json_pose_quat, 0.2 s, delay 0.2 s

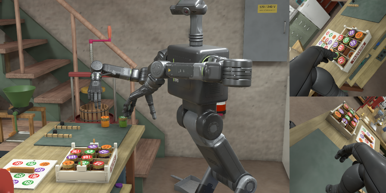R 296 -530 175, 1 0 -100, 42 91 0, 64, tips 15 7 124, 24 87 126, 6 86 125, -10 40 66, -22 39 59. L 346 147 292, 0 0 -100, -57 82 0, 96, tips 15 12 123, 21 -106 124, 4 -106 125, -13 -107 122, -28 -104 102. Base. Camera 1011 1564 740, -42 -88 -23, -90 44 -2
{"right": {"position": [0.296, -0.530, 0.175], "rotation": [0.004, 0.215, 0.977, 0.001], "gripper": 0.064, "thumb": [0.015, 0.007, 0.124], "index": [0.024, 0.087, 0.126], "middle": [0.006, 0.086, 0.125], "ring": [-0.010, 0.040, 0.066], "little": [-0.022, 0.039, 0.059]}, "left": {"position": [0.346, 0.147, 0.292], "rotation": [0.000, 0.299, -0.954, 0.000], "gripper": 0.096, "thumb": [0.015, 0.012, 0.123], "index": [0.021, -0.106, 0.124], "middle": [0.004, -0.106, 0.125], "ring": [-0.013, -0.107, 0.122], "little": [-0.028, -0.104, 0.102]}, "base": [0.000, 0.000, 0.000]}

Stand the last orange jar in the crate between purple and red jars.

{"right": {"position": [0.235, -0.609, 0.137], "rotation": [0.000, 0.228, 0.974, 0.002], "thumb": [0.015, 0.007, 0.125], "little": [-0.021, 0.039, 0.059]}}
